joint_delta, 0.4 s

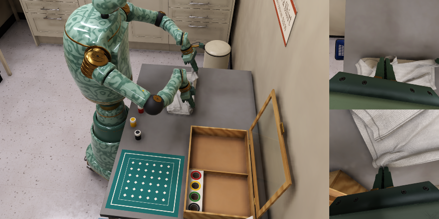R joints 71 23 -91 97 71 -94 111, 503 -72 59, 38 -2 -93, 5 100 -1, 3. L joints 57 42 -65 112 72 -97 80, 507 170 120, 43 -9 -90, -21 -98 0, 3. Torso joints 352. Base. Camera 498 -1273 1261, -9 69 -72, 99 11 -1

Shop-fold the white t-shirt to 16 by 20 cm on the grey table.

R470513468569374471594498 L409537487593311547589497 B500500500
